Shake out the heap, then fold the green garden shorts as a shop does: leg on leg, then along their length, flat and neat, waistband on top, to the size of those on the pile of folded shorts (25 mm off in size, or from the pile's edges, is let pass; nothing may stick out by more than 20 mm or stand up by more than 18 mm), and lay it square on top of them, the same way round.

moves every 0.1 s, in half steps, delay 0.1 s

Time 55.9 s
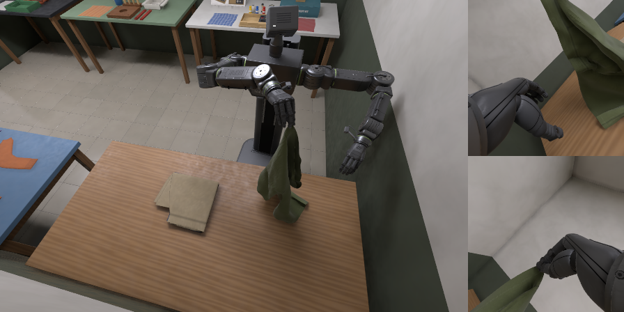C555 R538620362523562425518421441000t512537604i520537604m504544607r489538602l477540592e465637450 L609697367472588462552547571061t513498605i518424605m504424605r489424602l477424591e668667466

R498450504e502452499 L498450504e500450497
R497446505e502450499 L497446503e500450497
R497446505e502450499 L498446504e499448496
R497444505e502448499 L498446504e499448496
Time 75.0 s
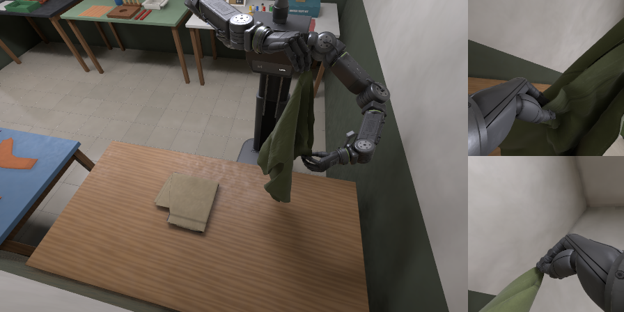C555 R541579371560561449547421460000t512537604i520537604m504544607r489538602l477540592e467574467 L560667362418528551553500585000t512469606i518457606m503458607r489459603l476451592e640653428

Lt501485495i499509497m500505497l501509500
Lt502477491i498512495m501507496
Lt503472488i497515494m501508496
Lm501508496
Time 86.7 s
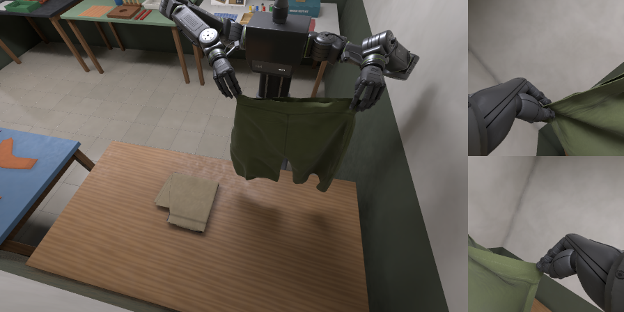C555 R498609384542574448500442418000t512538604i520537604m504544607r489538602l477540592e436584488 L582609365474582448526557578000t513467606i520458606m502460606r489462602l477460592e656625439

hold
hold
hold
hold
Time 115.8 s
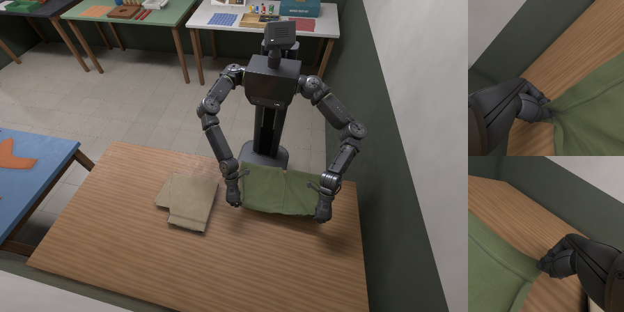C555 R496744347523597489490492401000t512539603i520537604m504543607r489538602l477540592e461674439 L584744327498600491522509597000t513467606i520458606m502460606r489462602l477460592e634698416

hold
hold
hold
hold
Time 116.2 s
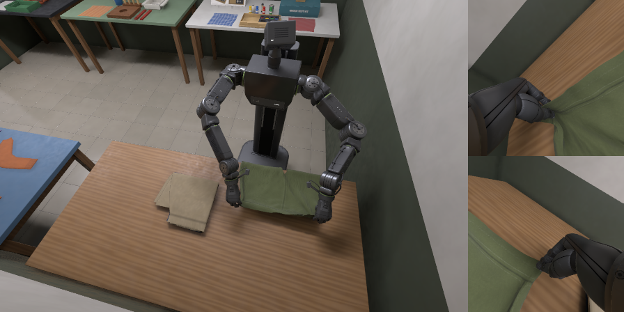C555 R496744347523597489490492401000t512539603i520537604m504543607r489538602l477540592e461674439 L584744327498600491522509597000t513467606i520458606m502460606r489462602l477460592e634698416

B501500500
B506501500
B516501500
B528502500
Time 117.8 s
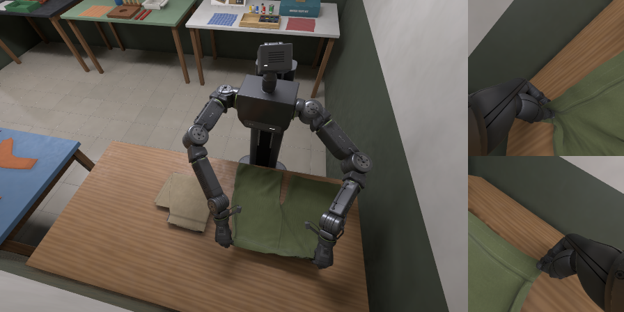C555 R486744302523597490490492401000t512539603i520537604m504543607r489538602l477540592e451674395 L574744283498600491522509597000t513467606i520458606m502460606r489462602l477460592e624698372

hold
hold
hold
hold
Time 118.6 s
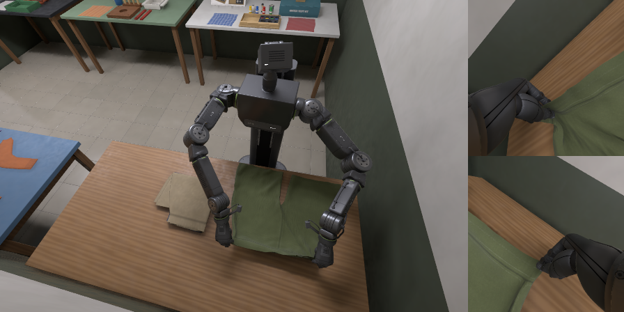C555 R487744303523597489490491401000t512539603i520537604m504543607r489538602l477540592e451674396 L574744283498600491522509597000t513467606i520458606m502460606r489462602l477460592e624698372

R498500501 L498500501
R498504501 L499504498502500499500
R497510497503500500500e506530495 L498510494504500499500
R496518493506502500500e512546495 L496516493
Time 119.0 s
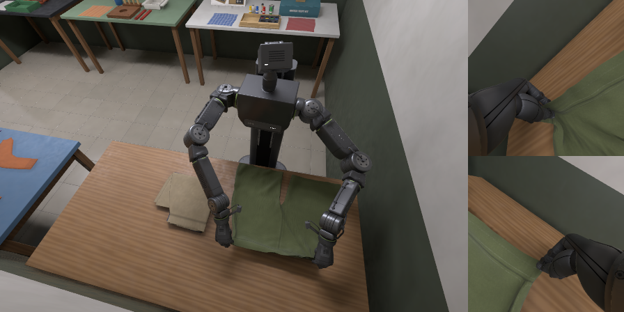C555 R486744303523597490490492401000t512539603i520537604m504543607r489538602l477540592e452675395 L574745283498600492522508597000t513467606i520458606m502460606r489462602l477460592e623698372

R495524488507502499500e519548494 L496524490506502498500
R495530488507502499500 L498528489506502498500
R494530490 L498530489507502499500
R495530491506502500500 L499528490507500499500
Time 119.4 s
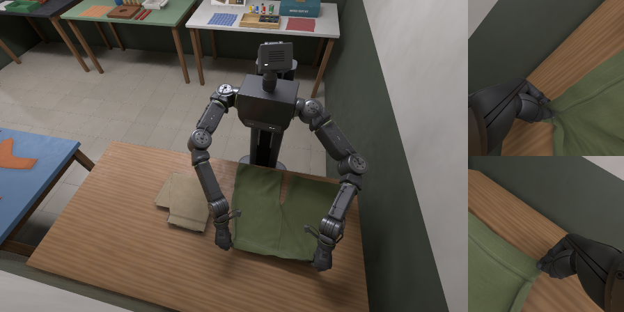C555 R486749300524597494489496401000t512539603i520537604m504544607r489538602l477540592e455683394 L574750281499600496523504597000t513467606i520458606m502460606r489462602l477460592e619700370

R493530492506502500500 L496528493506500498500
R495528494504500499500 L498526494
R495522497504500499500 L499520496503500497500
R497514500 L500514497
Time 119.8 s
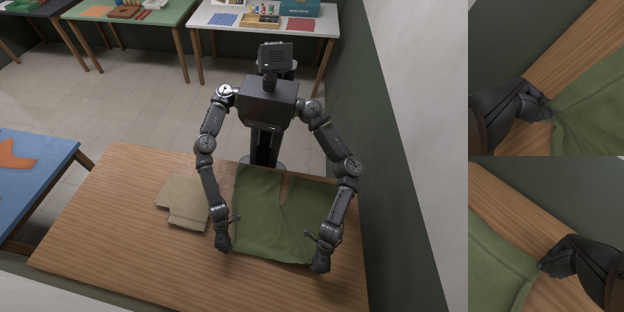C555 R485754299524597497489500401000t512539603i520537604m504544607r489538602l477540592e460689393 L573754279500600499523501597000t513467606i520458606m502460606r489462602l477460592e615701368

hold
hold
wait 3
R498500504
Rt502511495i497496498m500495496r499504501l498504501 Lt502480492i497509496m502502498r499496501l498496501
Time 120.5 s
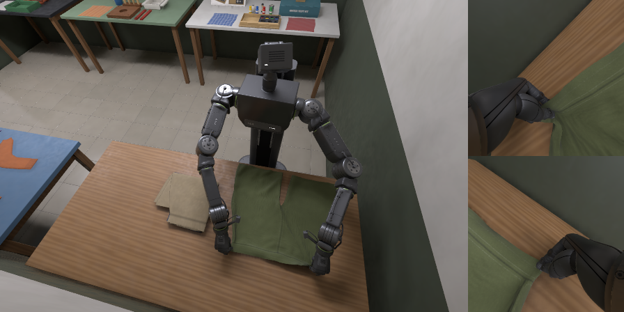C555 R485755298524597497489500401000t512539603i520537604m504544607r489538602l477540592e461690393 L573755279500600500523500597000t513467606i520458606m502460606r489462602l477460592e614702368

Rt501492500i499510502m499511499r498517502l496515502 Lt501501499i499492501m500489501r499484502l496485503
Rt501473501i500527502m499522499r498529501l499528500 Lt500520499i499477500m501474500r499474501l498475501
Rt503470501i500531501m500524499r500527500l502527498 Lt500526499i499477500m500472500r500472500l501475499
Rt501477501i499522500r501515499l502516498 L498498504t500523499i499480498m501481498r501484498
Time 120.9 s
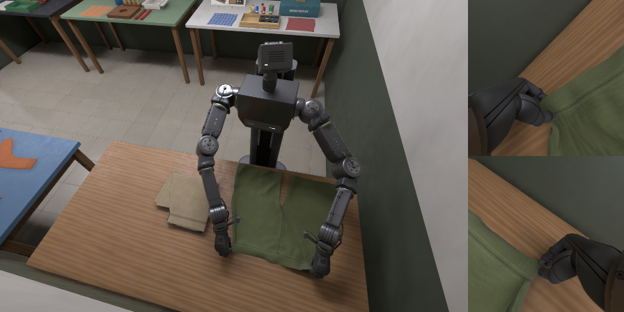C555 R485756298524597497489500401029t513519605i519559607m503563606r487565604l475566593e461690393 L574755279500600500523500597031t513481605i519438607m502437607r488437604l474437594e614702368

Ri499512499m500508499r502506499l502507499 Lt500511500i499491499r501492498l501491498
Rt500496500 Lt500504500l502496499
Ri500502499
Ll501499500
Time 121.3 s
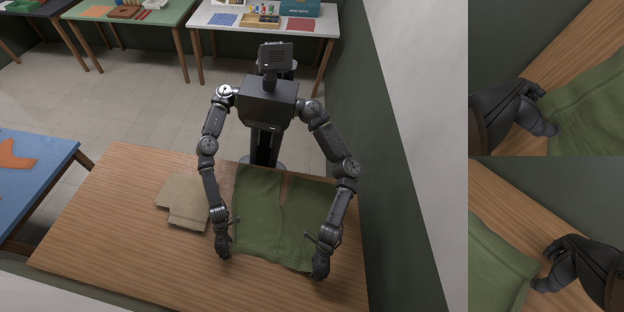C555 R485756298524597497489500401050t512508605i518570606m503571605r489571603l477573592e461690393 L574756279500600500523500597051t512492605i518429605m503429605r489429602l476428592e614702368

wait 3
R498496504 L500496500
R497494503 L500494497
R496492501 L499492496
R497492500 L499492493
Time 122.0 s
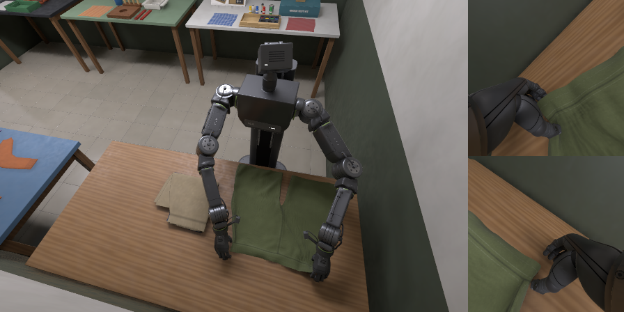C555 R485755298524597497489500401050t513508604i518570605m503571605r489571603l477573592e461690393 L574755278500600500523500597051t512493605i518429605m503429605r489429602l477427592e614701368

R497492500 L499492493
R494492500 L499492493
R494492500 L500492494500500500500
R494492500 L499490496
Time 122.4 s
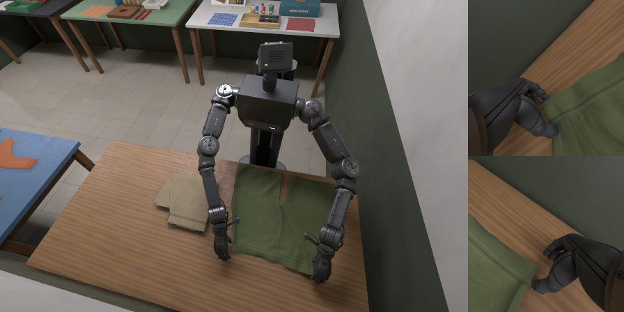C555 R484754297524597498489500401050t513508604i518570605m503571605r489571603l477573592e462691393 L574754276500600500523500597051t512493605i518429605m503429605r489429602l477427592e612701367

R496486501 L502486496
R494482502 L503482497
R493476504 L503476497
R493474504 L504474499
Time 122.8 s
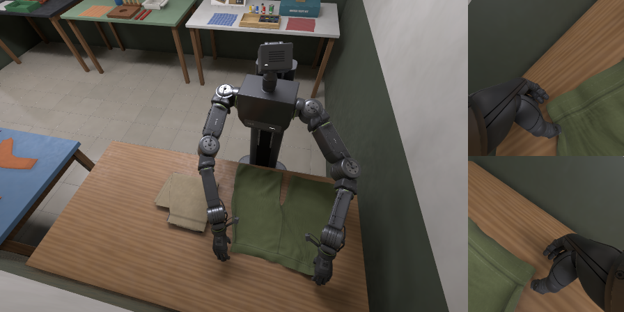C555 R483752296524597497489500401050t513508604i518570605m503571605r489571603l477573592e463690393 L574752275500600500523500597051t512493605i518429605m503429605r489429602l477427592e611700366

R494480505 L503480500
R497486505 L501488502
hold
hold
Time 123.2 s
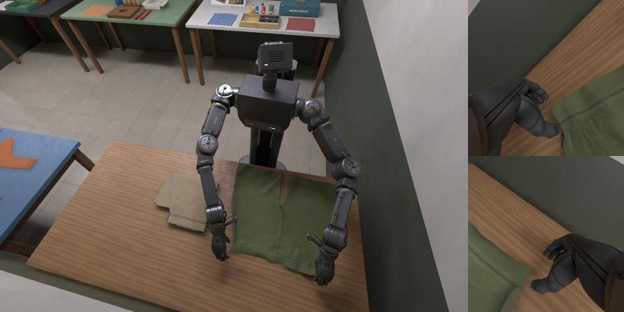C555 R482750296524597497489500401050t513508604i518570605m503571605r489571603l477573592e461688393 L575750275500600500523500597051t512493605i518429605m503429605r489429602l477427592e612699366

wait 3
R500498503 L498498501
L497498500
L497498500
hold
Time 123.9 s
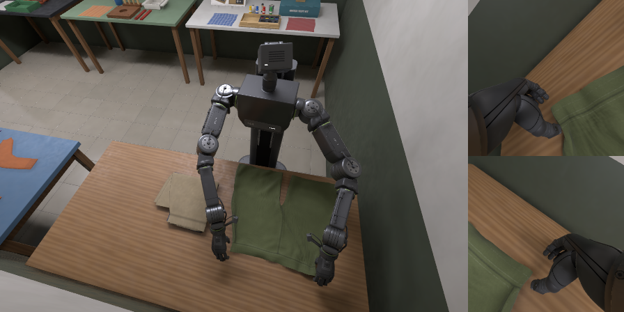C555 R483750296524597498489500401050t513508604i518570605m503571605r489571603l477573592e462688392 L574750275500600500523500597051t512493605i518429605m503429605r489429602l477427592e611699366

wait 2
R500496506 L500496503
R500486506e507492499 L500486503e493486498
R500474506e507478499 L500474503e493472498
R500456506e507462499 L498458504e493456498
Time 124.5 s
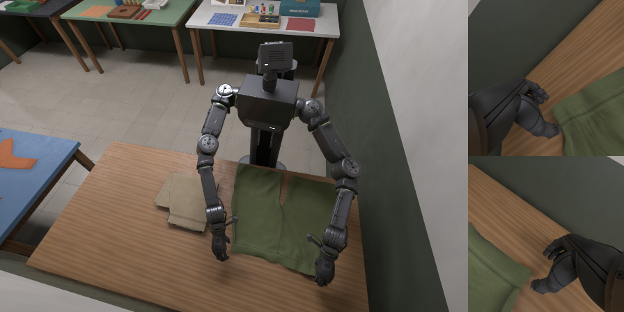C555 R483749296524597498489500401050t513508604i518570605m503571605r489571603l477573592e462688392 L575749274500600500523500597051t512493605i518429605m503429605r489429602l477427592e611699366

R500444506e504452499 L498444504e495448497
R500434506e500446500 L498434504e495446497
R500436506e500446500 L500434503e495446497
R500442506e503450500 L498442504e493448498
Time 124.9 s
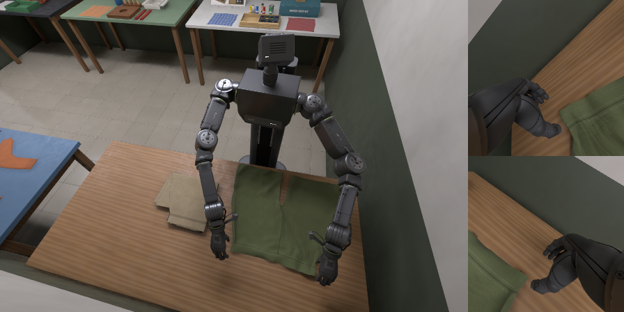C555 R483738296524597497489500401050t513508604i518570605m503571605r489571603l477573592e461677393 L575738274500600500523500597051t512493605i518429605m503429605r489429602l477427592e611688366

R500444506e504450499 L498444504e493446498
R500444506e504450499 L498444504e493446498
R500446506e506452500 L500446503e493448498
R500448506e504454499 L498446504e492450497
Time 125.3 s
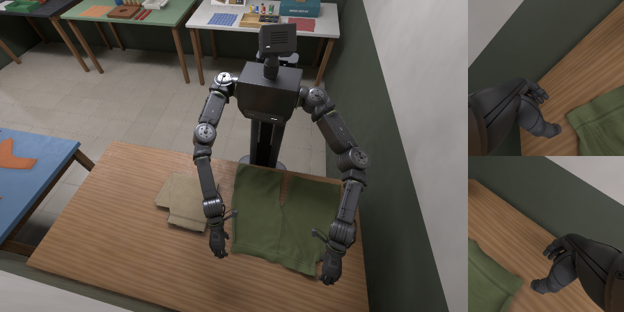C555 R483729296524597497489500401050t513508604i518570605m503571605r489571603l477573592e461668393 L575729274500600500523500597051t512493605i518429605m503429605r489429602l477427592e612679366

R500450506e506458500 L498450504e492452497
R500450506e506456500 L498450504e492452497
R498450507e507456499 L500450503e492452497
R498448507e507454499 L498448504e492450497
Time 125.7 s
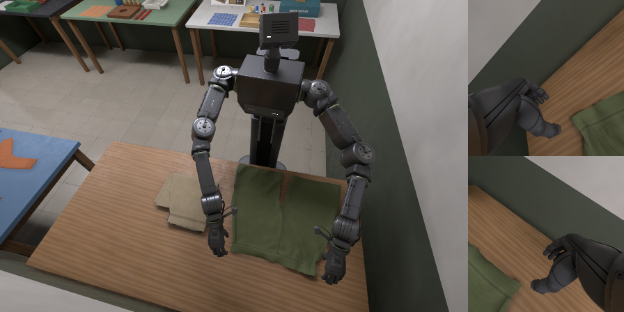C555 R483721296524597497489500401050t513508604i518570605m503571605r489571603l477573592e461660393 L575721274500600500523500597051t512493605i518429605m503429605r489429602l477427592e612671366

R500444506e507450499 L498444504e492448497
R500444506e507450499 L498444504e492448497
R500448506e507454499 L500446503e492448497
R500458506e510462499 L500456503e490454498
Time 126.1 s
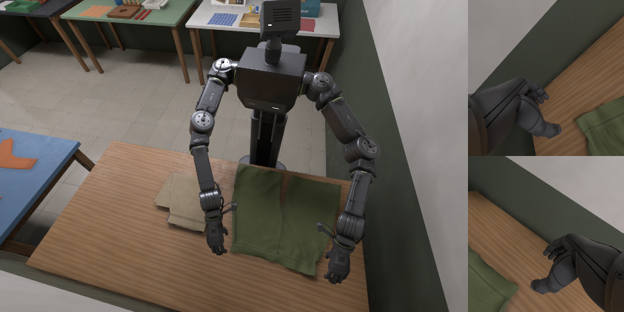C555 R483712296524597497489500401050t513508604i518570605m503571605r489571603l477573592e461651392 L575712274500600500523500597051t512493605i518429605m503429605r489429602l477427592e611662366

R500472506e510476499 L498470504e490466498
Re511492501
hold
hold
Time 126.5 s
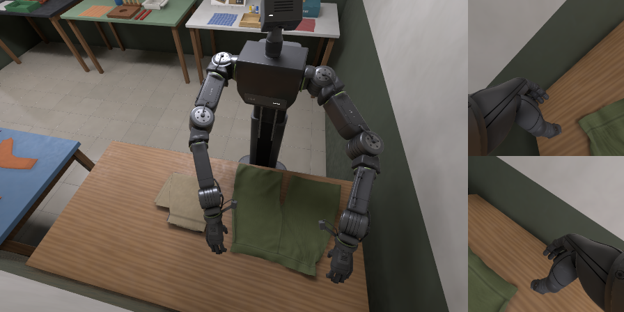C555 R483709296524597497489500401050t513508604i518570605m503571605r489571603l477573592e462648392 L575709274500600500523500597051t512493605i518429605m503429605r489429602l477427592e611657366

hold
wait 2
R499498508500502494500
R502502509501510483500
R505506512504522462500
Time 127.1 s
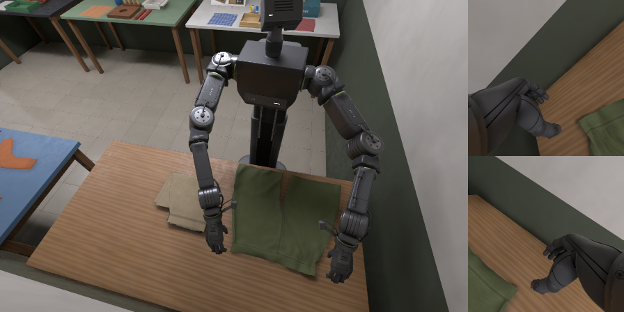C555 R483709296527596497487501401050t513508604i518570605m503571605r489571603l477573592e461648393 L575709274500600500523500597051t512493605i518429605m503429605r489429602l477427592e611657366

R505510514506538437500e472524511
R500508516510556411500e459532520
R486502512515574389500e448540529
R465494509519590367500e439550537
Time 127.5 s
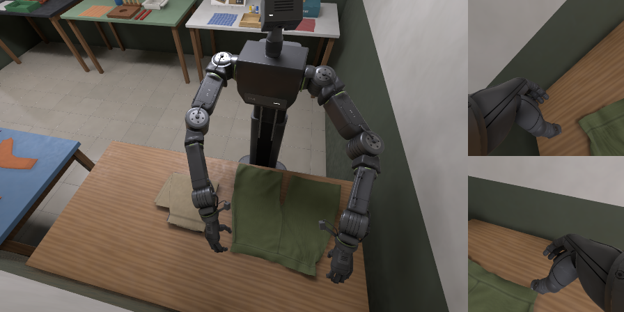C555 R485710297565575489463518409050t513508604i518570605m503571605r489571603l477573592e455652396 L575708274500600500523500597051t512493605i518429605m503429605r489429602l477427592e611657366

R430486505524606349500e431556549
R385480508530618330500e424560561
R335482514534630317500
R284494529536638307500
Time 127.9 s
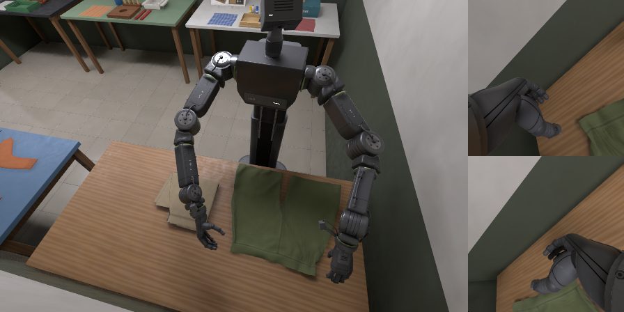C555 R473706296585514449453566441050t513508604i518570605m503571605r489571603l477573592e445659402 L575709274500600500523500597051t512493605i518429605m503429605r489429602l477427592e611657366

R244514556535644297500
R218536590531648292500
R214556628525648292500
R231570661518646296500
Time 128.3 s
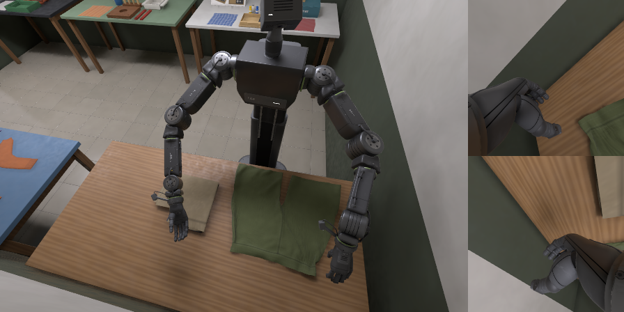C555 R427707304499472404524593473050t513508604i518570605m503571605r489571603l477573592e430668419 L574708274500600500523500597051t512493605i518429605m503429605r489429602l477427592e611657366

R264574685509644301500e435510623 L500498503
R301568701503642309500
R335552713498640321500
R369528712497636335500
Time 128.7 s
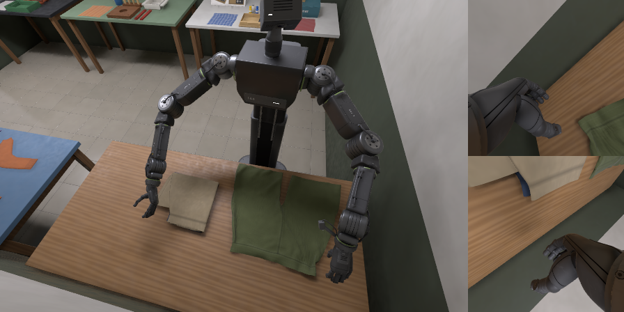C555 R385722336424532443565533432050t513508604i518570605m503571605r489571603l477573592e418670440 L574708274500600500523500597051t512493605i518429605m503429605r489429602l477427592e611657366

R404502701496630352500
R439478673496616371500
R468462642496602389500
R490454610496584408500
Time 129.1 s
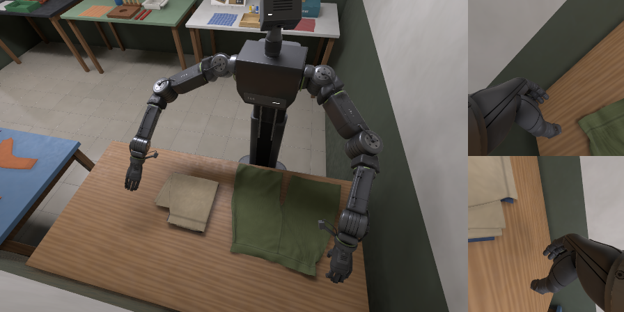C555 R369723373462592494502494400050t513508604i518570605m503571605r489571603l477573592e409660465 L574708275500600500523500597051t512493605i518429605m503429605r489429602l477427592e611657365

R503454582498568428500
R507460557499550445500
R508470536501532465500
R506482519500516482500
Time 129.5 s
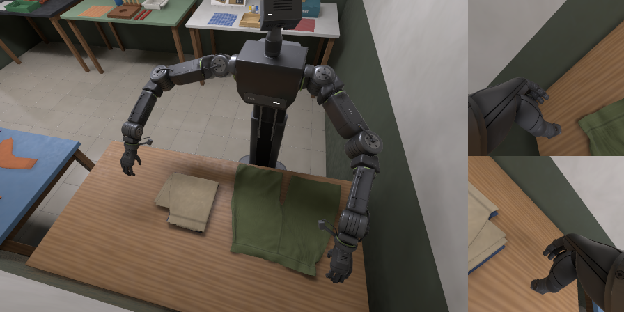C555 R370718384494600500469498405050t513508604i518570605m503571605r489571603l477573592e407654472 L574708275500600500523500597051t512493605i518429605m503429605r489429602l477427592e611657365

hold
R503498503500502497500
R501498502
hold
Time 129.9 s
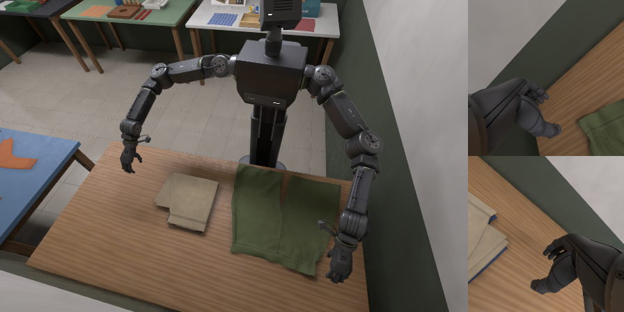C555 R371716386500600500464500407050t513508604i518570605m503571605r489571603l477573592e407652473 L574708274500600500523500597051t512493605i518429605m503429605r489429602l477427592e611657365

hold
hold
hold
R503498500
R504498499
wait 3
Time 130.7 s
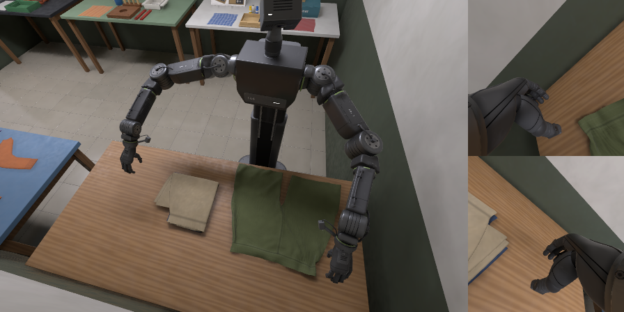C555 R371716385500600500464500407050t513508604i518570605m503571605r489571603l477573592e407652473 L574708274500600500523500597051t512493605i518429605m503429605r489429602l477427592e611657365

L496498511
L488496526498500501500
L474494549498502504500
L461492571
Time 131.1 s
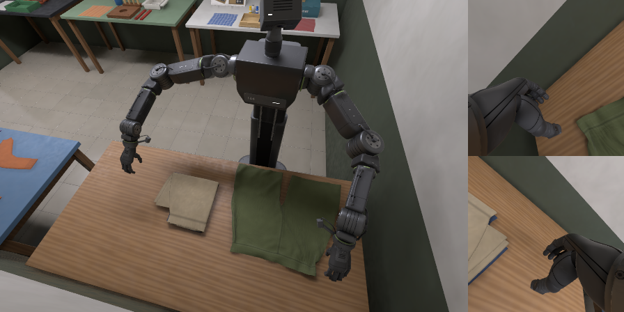C555 R371716385500600500464500407050t513508604i518570605m503571605r489571603l477573592e407652473 L572708278500600499524501597051t512493605i518429605m503429605r489429602l477427592e614658367

L446492593498504507500
L435492605498504507500
L426492610498504507500
L422492608498504507500
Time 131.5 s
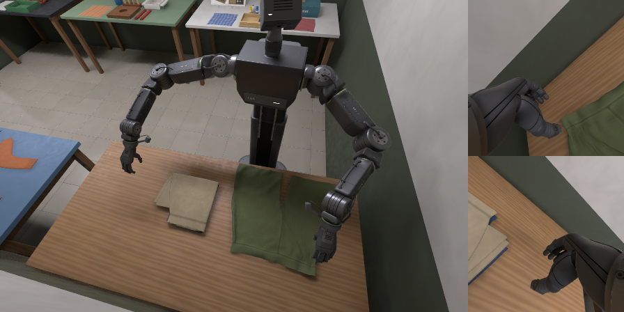C555 R371716385500600500464500407050t513508604i518570605m503571605r489571603l477573592e407652473 L562707294497600497525503597051t512493605i518429605m503429605r489429602l477427592e622659372

L418494604498504507500
L415498598498504507500
L412498590498504507500
L408498583498504507500e472520490
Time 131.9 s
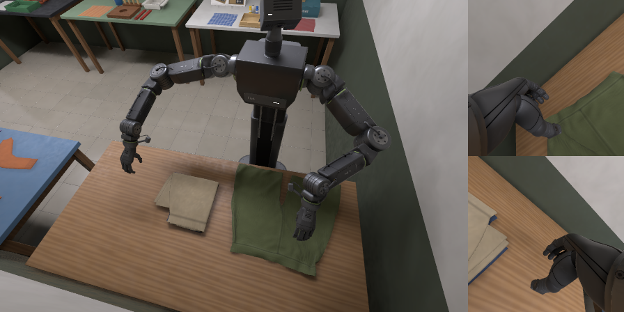C555 R371716385500600500464500407050t513508604i518570605m503571605r489571603l477573592e407652473 L547706310493600496527506596051t512493605i518429605m503429605r489429602l477427592e622662374

L404498573498504507500
L401500566498506507500
L397502558497506508500
L394504555
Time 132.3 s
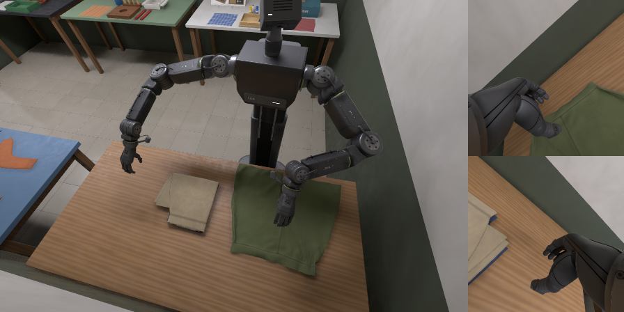C555 R371716385500600500464500407050t513508604i518570605m503571605r489571603l477573592e407652473 L530706321489599494530509595051t512493605i518429605m503429605r489429602l477427592e615667371

L392506552498504507500e419530480
L390508551497504505500e413528483
L389512549495504507500e410528488
L389516549495504507500
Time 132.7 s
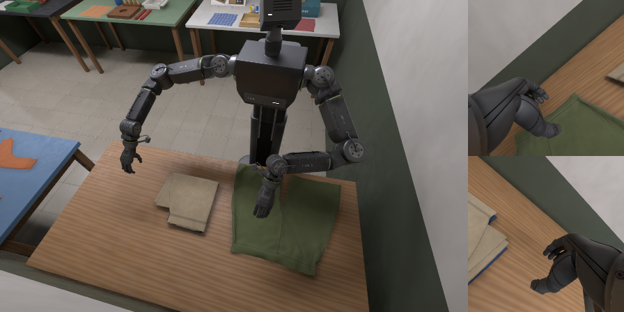C555 R371716385500600500464500407050t513508604i518570605m503571605r489571603l477573592e407652473 L513708329486599493531511594051t512493605i518429605m503429605r489429602l477427592e604670368

L389518549497504508500
L386520549498506507500
L385522548498506507500e396526509
L384524546495504507500e394520513
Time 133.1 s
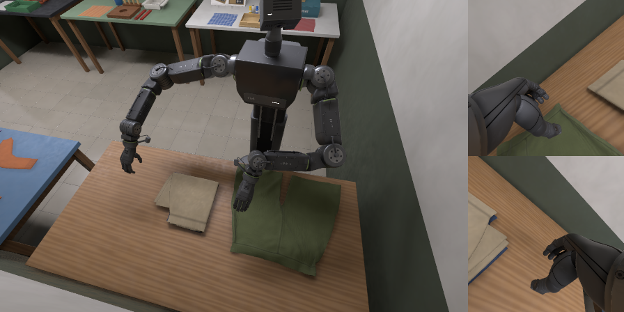C555 R371716385500600500464500407050t513508604i518570605m503571605r489571603l477573592e407652473 L491711338482598492533514593051t512493605i518429605m503429605r489429602l477427592e584677368

L392524544495504507500
L404520539
L428516531498502504500
L452510521498502504500
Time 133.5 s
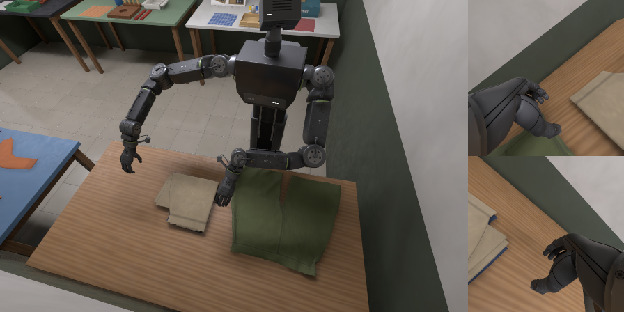C555 R371716385500600500464500407050t513508604i518570605m503571605r489571603l477573592e407652473 L474715344479597491535516592051t512493605i518429605m503429605r489429602l477427592e568680372

L477506510
hold
hold
hold
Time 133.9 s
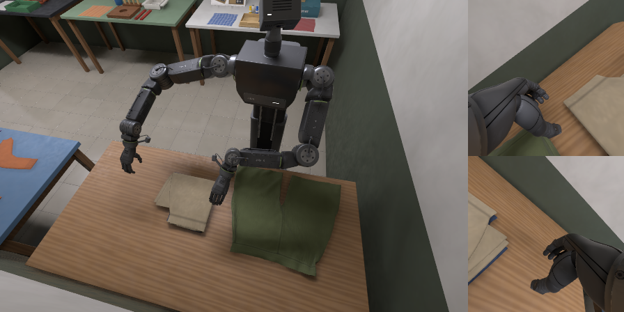C555 R371716385500600500464500407050t513508604i518570605m503571605r489571603l477573592e407652473 L470716345478597490535517592051t512493605i518429605m503429605r489429602l477427592e565680373

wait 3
L506498500
hold
L506498500
hold
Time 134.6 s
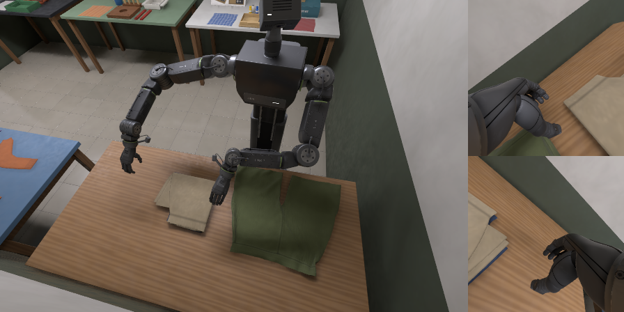C555 R371716385500600500464500407050t513508604i518570605m503571605r489571603l477573592e407652473 L471716345478597490535517592051t512493605i518429605m503429605r489429602l477427592e566680373

hold
hold
B500500503
B500499510
B501498518
